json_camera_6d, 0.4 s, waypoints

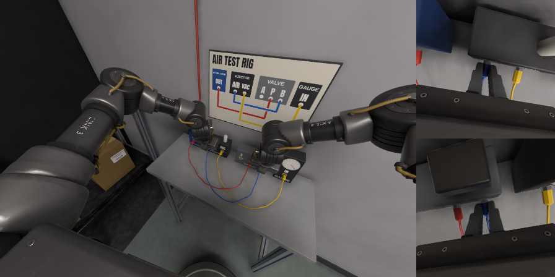R 249 138 653, 19 43 88, 89 31 -34, 12. L 14 53 748, 20 44 88, 88 32 -36, 12. Base. Camera 591, 0 -75 -67
{"right": {"position": [0.249, 0.138, 0.653], "rotation": [0.423, -0.849, 0.317, 0.885, 0.313, -0.344], "gripper": 0.012}, "left": {"position": [0.014, 0.053, 0.748], "rotation": [0.439, -0.841, 0.317, 0.876, 0.322, -0.359], "gripper": 0.012}, "base": [0.000, 0.000, 0.000]}

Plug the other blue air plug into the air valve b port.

{"right": {"position": [0.249, 0.137, 0.651], "rotation": [0.423, -0.849, 0.317, 0.885, 0.313, -0.344], "gripper": 0.028}, "left": {"position": [0.014, 0.051, 0.745], "rotation": [0.439, -0.841, 0.316, 0.876, 0.323, -0.358], "gripper": 0.027}, "base": [0.000, 0.000, 0.000]}
